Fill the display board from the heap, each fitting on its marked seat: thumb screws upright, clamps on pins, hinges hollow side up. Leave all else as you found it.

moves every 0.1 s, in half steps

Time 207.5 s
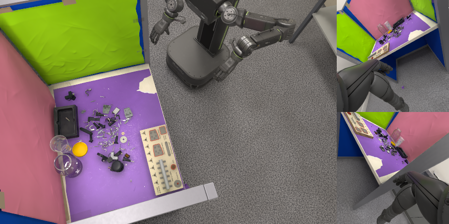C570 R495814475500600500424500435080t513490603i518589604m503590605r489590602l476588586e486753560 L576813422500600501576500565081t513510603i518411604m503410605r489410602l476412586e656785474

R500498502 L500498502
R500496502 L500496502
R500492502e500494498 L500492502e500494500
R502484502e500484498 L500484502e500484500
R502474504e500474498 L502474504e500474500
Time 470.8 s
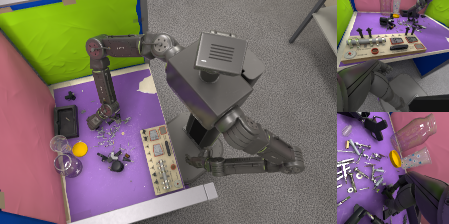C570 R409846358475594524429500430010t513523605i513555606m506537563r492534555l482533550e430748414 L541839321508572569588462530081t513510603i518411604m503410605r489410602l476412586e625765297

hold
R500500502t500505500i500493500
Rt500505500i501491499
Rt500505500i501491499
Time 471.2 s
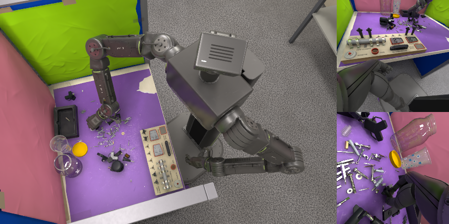C570 R409846357475594524429499430003t513528605i513551606m506537563r492534555l482533550e430748414 L541839321508572569588462530081t513510603i518411604m503410605r489410602l476412586e625765297

Rt500505500i501492499
Rt500504499i501493498m500500499
Rt501507497i502490496m500500497r500500498l500500498
Rl501500498
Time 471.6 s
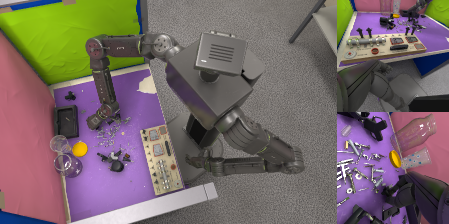C570 R409845357475594524429500430001t513529605i513549606m506537562r492534555l482533550e430748414 L541839321508572569588462530081t513510603i518411604m503410605r489410602l476412586e625765297

Rm500500497r500500497
Ri501492497m500500497l501500498
hold
Rm500500497r500500498l500500498
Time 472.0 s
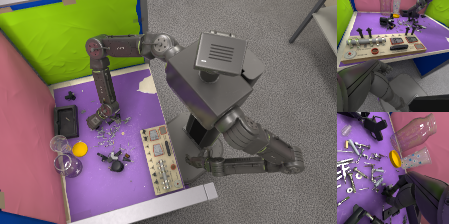C570 R409846358475594524429500430001t513529604i513549606m506537558r492534552l483533547e430748414 L541839321508572569588462530081t513510603i518411604m503410605r489410602l476412586e625765297

hold
R502498502
R502492502m500500498r500501498l500501499
R502484500t500505499i501493498m500500499
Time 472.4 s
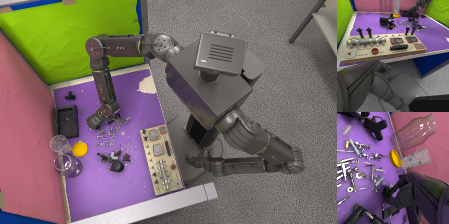C570 R409845358475594525429500430001t513529604i513549606m506537555r492534550l482533545e430748414 L541839321508572569588462530081t513510603i518411604m503410605r489410602l476412586e625765297

R502474500t501504499i501494499
R502466500m500500501r500501500
R502460500t501505498m500500502l500500501
R500464500r500500501
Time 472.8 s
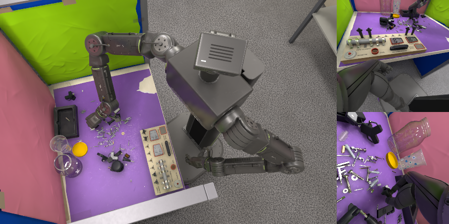C570 R409840358475594524429500430002t513528604i513548606m506537556r492535550l482534545e429745416 L541839321508572569588462530081t513510603i518411604m503410605r489410602l476412586e625765297

hold
hold
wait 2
R502498500
hold
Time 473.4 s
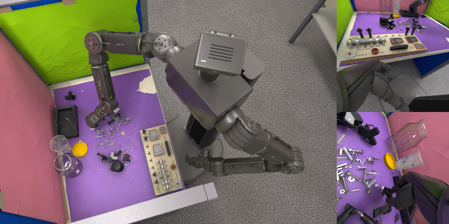C570 R409838358475594525429500430002t513528604i513548606m506537557r492535550l482534546e429744417 L541839321508572569588462530081t513510603i518411604m503410605r489410602l476412586e625765297

hold
hold
R502498500
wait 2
R516494488503488492500
R532488471508476483500
R554482454512462469500e483466476
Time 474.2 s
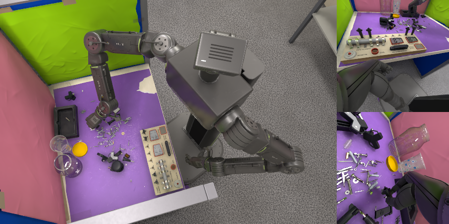C570 R412837355478594525434505425002t513528604i513548606m506537557r492535550l482534546e429743417 L541839321508572569588462530081t513510603i518411604m503410605r489410602l476412586e625765297

R574476440513452455500
R593470430511444441500e477454455
R605466426510442429500e478456447
R615462429506444418500e482466448
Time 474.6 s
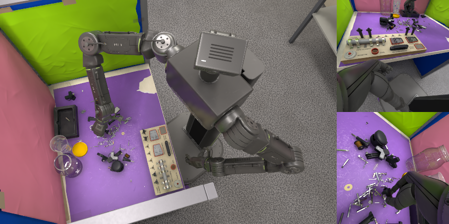C570 R426834346500596529463527411002t513528604i513548606m506537557r492535550l482534546e426737411 L541839321508572569588462530081t513510603i518411604m503410605r489410602l476412586e625765297

R621460430502448412500t500506499i501493498e486482444
R625462434497454407500i501492497m500500499
R626464436491460404500t500507498r499501499l500500499
R630470441485468402500t501508498
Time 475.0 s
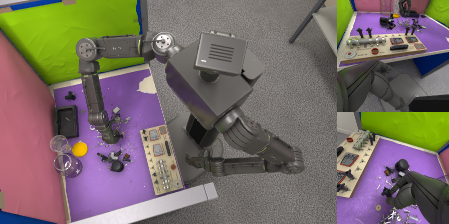C570 R446829336536587534501537407001t513528604i513548606m506537556r492535550l482534545e424736403 L541839321508572569588462530081t513510603i518411604m503410605r489410602l476412586e625765297

R633476447480474399500t501507498m500500499
R632484457474484398500r500500499
R629494465469492402500
R615506477468502414500
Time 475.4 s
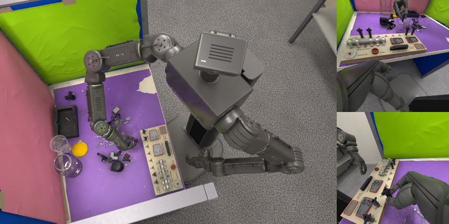C570 R467826329572562531525518405001t513528604i513548606m506537556r491535549l482534545e429752399 L541839321508572569588462530081t513510603i518411604m503410605r489410602l476412586e625765297

R598518485468510430500
R569532494476512451500
R542540499483510470500e554576504
R520534502e540550503
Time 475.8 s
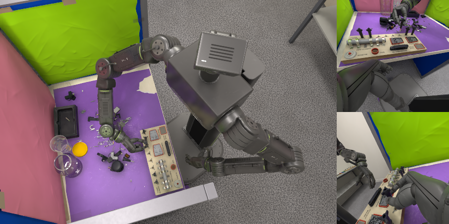C570 R477830328588544520522499403001t513528604i513548606m506537556r491535549l482534545e438767399 L541839321508572569588462530081t513510603i518411604m503410605r489410602l476412586e625765297

hold
R504510502t501506499i501494498
Rt501504499i501495498
Rt501505499m500500501r500500501
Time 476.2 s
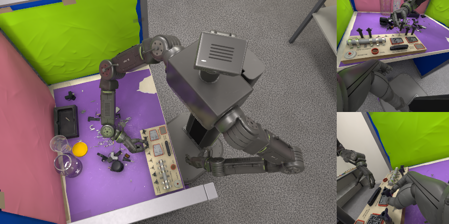C570 R478832328589543519522498402002t513528605i513548606m506537556r491535549l482534545e441770399 L541839321508572569588462530081t513510603i518411604m503410605r489410602l476412586e625765297

Rl501500501
hold
R502502500504500500500
R500506500508500501500
R500508500508500501500
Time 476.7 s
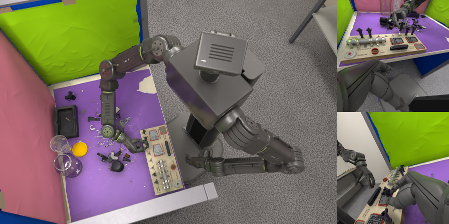C570 R478832328588542519521500402002t513528605i513548606m506537557r492535550l482534546e441770399 L541839321508572569588462530081t513510603i518411604m503410605r489410602l476412586e625765297

R500508502
R502508502
R502508502
R502506502
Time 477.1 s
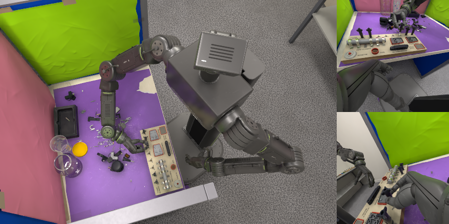C570 R478834328588542520522502402002t513528605i513548606m506537557r492535550l482534546e441771398 L541839321508572569588462530081t513510603i518411604m503410605r489410602l476412586e625765297

R500506502
R500508502
R502510502
R500500502
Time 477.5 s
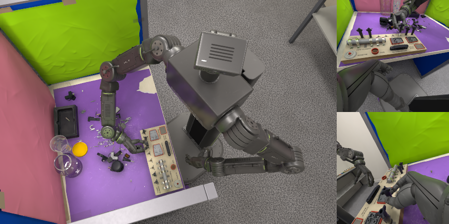C570 R478835328588542520521502402002t514528605i514548605m506537557r492535550l482534546e441771397 L541839321508572569588462530081t513510603i518411604m503410605r489410602l476412586e625765297

R502496500
hold
hold
hold
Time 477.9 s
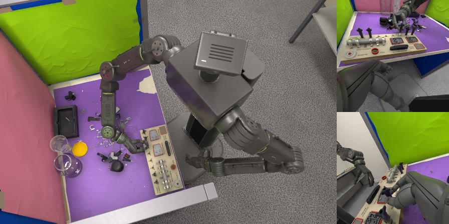C570 R478834328588542520521502402002t514528605i514548605m506537557r492535550l482534546e441771398 L541839321508572569588462530081t513510603i518411604m503410605r489410602l476412586e625765297

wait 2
R502494502
R502488502
hold
R500492502
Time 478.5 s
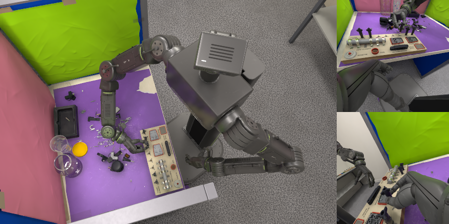C570 R478833328588542520522502402002t514528605i514548605m506537557r492535550l482534546e441771398 L541839321508572569588462530081t513510603i518411604m503410605r489410602l476412586e625765297

hold
hold
hold
R502500500502498500500
R500502500504498502500
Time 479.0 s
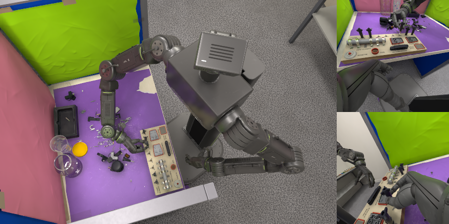C570 R478833328588542521522502402002t514528605i514548605m506537557r492535550l482534546e441770398 L541839321508572569588462530081t513510603i518411604m503410605r489410602l476412586e625765297

R500504500506498503500t500506498m500500501r500500501
R500506502
hold
R502506502
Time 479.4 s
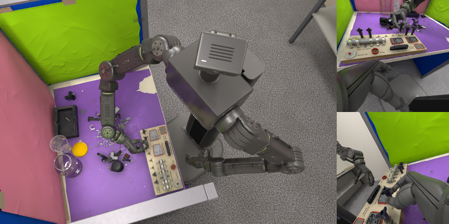C570 R478834328588543522522505403002t514528604i514548606m506537557r492535551l482534546e441770398 L541839321508572569588462530081t513510603i518411604m503410605r489410602l476412586e625765297

R502506502
R502506502
R500506502
R502508502
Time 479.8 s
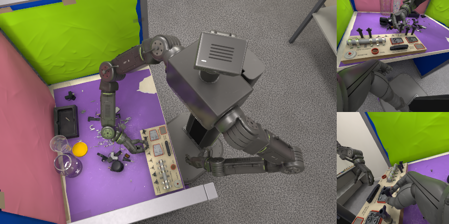C570 R478835328588543522522505403002t514528604i514548606m506537557r492535551l482534546e441771397 L541839321508572569588462530081t513510603i518411604m503410605r489410602l476412586e625765297

R502510500
R502510500
R500510500
R500510502
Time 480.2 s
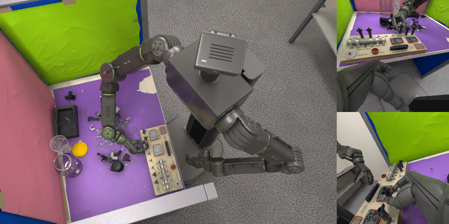C570 R478836328588542522522505403002t514528604i514548606m506537557r492535551l482534546e442772396 L541839321508572569588462530081t513510603i518411604m503410605r489410602l476412586e625765297

R500512502
R500512502
R502512502
R502508500
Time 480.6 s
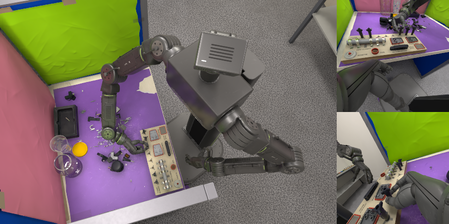C570 R478838328588542522522505403002t514528604i513548606m506537557r492535551l482534546e443773396 L541839321508572569588462530081t513510603i518411604m503410605r489410602l476412586e625765297

R502504500500500502500
hold
hold
hold
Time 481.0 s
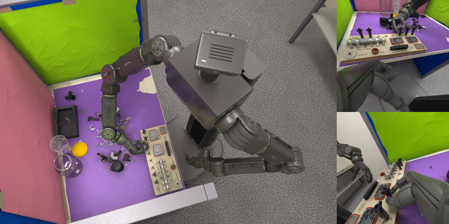C570 R478839328587543522522505403002t514528604i513548606m506537557r492535551l482534546e443773395 L541839321508572569588462530081t513510603i518411604m503410605r489410602l476412586e625765297

Rt499504499i500496499
Rt500501500i500499500
Rt500499500i500501500
Rt500499500
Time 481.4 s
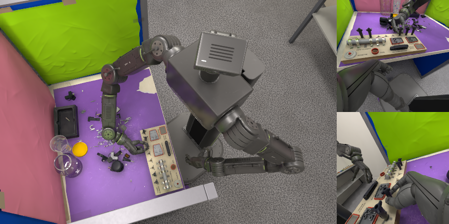C570 R478839328587543522522505403003t513528605i513549606m506537557r492535551l482534546e443773395 L541839321508572569588462530081t513510603i518411604m503410605r489410602l476412586e625765297

Rt500498500i500502500
Rt500497500i500503500
Rt500495500i499506500m500500501r500500501l500500501
Rt500497500m500500502r500499502
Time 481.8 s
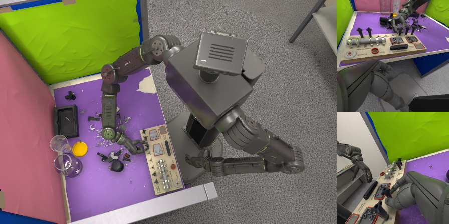C570 R478839328587543522522505403007t513525605i513552606m506537558r492535551l482534546e443773395 L541839321508572569588462530081t513510603i518411604m503410605r489410602l476412586e625765297

Rr500499503l500499503
Rm500500502r500499503
hold
Rm499500502l500500501
Rr500500501l500500501
hold
Rm500500501
hold
R498498502
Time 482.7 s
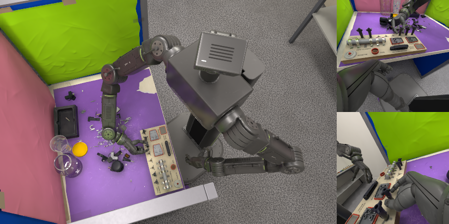C570 R478839328587543522522505403011t513523605i512556606m505537562r492534555l482533550e443773395 L541839321508572569588462530081t513510603i518411604m503410605r489410602l476412586e625765297

R484486498
R464474496
R441462507495494507500
R420460527490488519500e464456518
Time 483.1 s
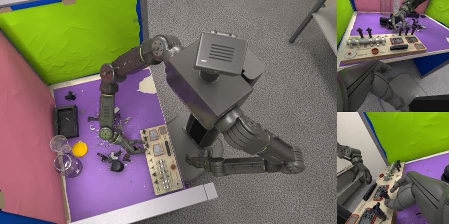C570 R474836327587544523523505403011t513523605i512556606m505537562r492534555l482533550e441771395 L541839321508572569588462530081t513510603i518411604m503410605r489410602l476412586e625765297

R399470551484480530500e459448527
R385482567479474540500e462446532
R376494578477470546500e468450534
R371500584474468547500e475454537
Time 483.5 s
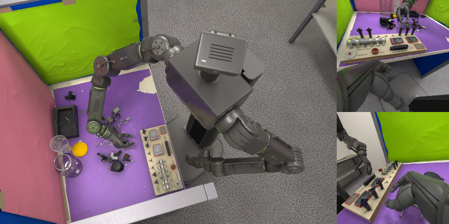C570 R457833336574561527533501406011t513523605i512556606m505537562r492534555l482533550e435763400 L541839321508572569588462530081t513510603i518411604m503410605r489410602l476412586e625765297

R373502588474468549500e477458538
R373502586474468547500e482460536
R384504581477470546500
R395504572479472540500
